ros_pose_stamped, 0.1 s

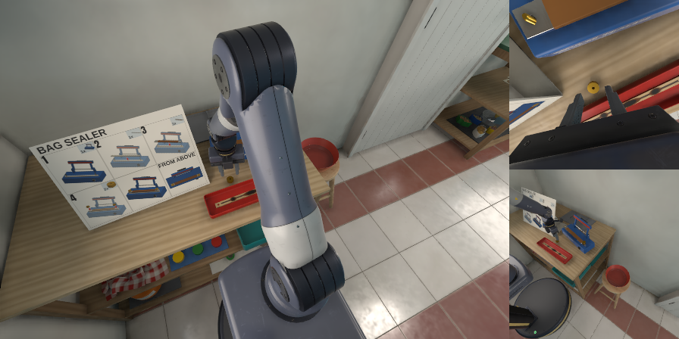R 475 38 59, 0 0 -100, -22 -98 0, 42. Base. Head -22 54. Camera 9 127 724, 54 -22 -81, -37 -93 0
pose: {position: {x: 0.4753, y: 0.0381, z: 0.0590}, orientation: {x: 0.994, y: -0.111, z: 0.002, w: 0.002}}
gripper: {position: 0.0424}
base: {forward: 0.0000, left: 0.0000, turn_left: 0.000}
head: {pan: -0.379, tilt: 0.949}

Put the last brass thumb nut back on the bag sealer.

pose: {position: {x: 0.4739, y: 0.0415, z: 0.0565}, orientation: {x: 0.998, y: -0.063, z: 0.002, w: 0.002}}
